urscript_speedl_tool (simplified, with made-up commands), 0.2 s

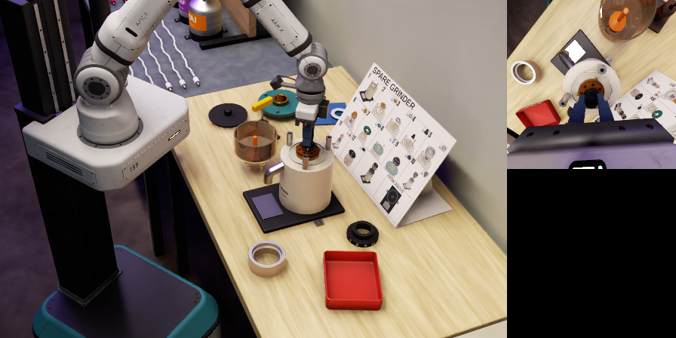R 138 1129 1459, 1 100 0, 27 0 96, 22. Base. Camera 1343, 0 64 76, 100 0 0

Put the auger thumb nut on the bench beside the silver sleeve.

speedl(in_tool([-0.005, -0.030, -0.104, 0.00, 0.00, 0.47]), a=5)
rq_move(255)
set_base([0.000, 0.000, 0.00])
